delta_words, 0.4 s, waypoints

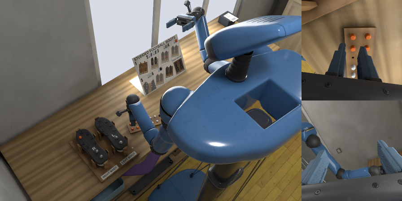R 172 943 1242, -64 -13 -76, -76 24 60, 94. L -56 1483 980, -1 100 0, -18 0 98, 25. Base. Camera 2388, 3 79 61, 100 -4 0

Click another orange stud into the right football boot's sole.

R right 0 L right 32 down 52 away 13 cw 3 B500500500
